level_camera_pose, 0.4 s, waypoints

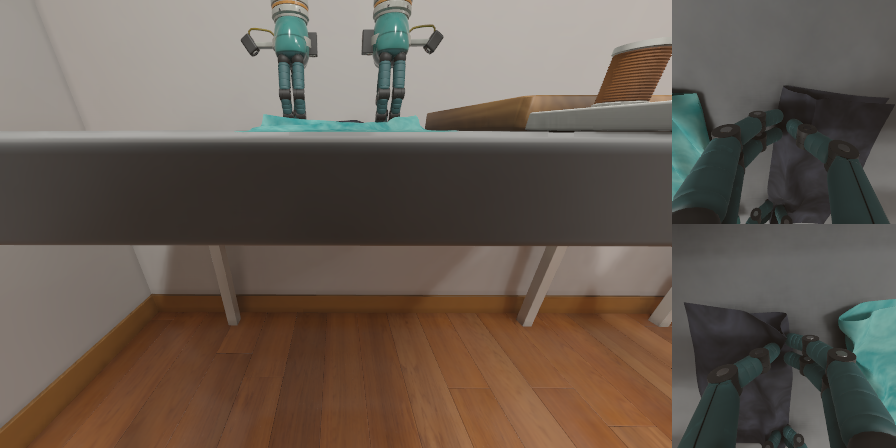R 89 -15 456, 0 100 -1, 0 -1 -100, 4, tips 0 -13 146, 12 9 147, -12 7 147. L -73 -15 466, 1 100 -2, -1 2 100, 3, tips 0 11 146, 12 -9 147, -12 -9 147. Base. Head 0 23. Camera 3, 0 39 92, 100 0 0
R522496364500600499500499400004t500500500i500500500m500500500 L482496367501600498499502600003t500500500i500500500m500500500 B500500500 E500500

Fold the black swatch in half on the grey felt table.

R522497363500600499500499400000t500503500i500491500m500493499 L482497366501600498499502600000t500491500i500508500m500509500
